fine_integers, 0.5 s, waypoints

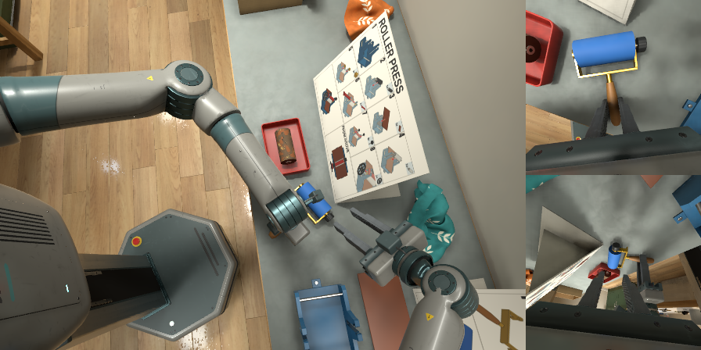R 646 -201 156, -13 70 -71, -98 -17 1, 42. L 519 -123 16, 0 0 -100, 18 -98 0, 23. Base. Camera 458 -199 890, 9 26 -96, 87 -49 -5
64627,-20069,15639,-19319,16239,8066,4218,51917,-12283,1553,-31282,-2787,39,2307,0,0,0

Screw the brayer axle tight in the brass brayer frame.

64347,-18329,15153,-21826,10973,6054,4218,51813,-11683,3101,-33859,-3037,-374,13,34,-82,6
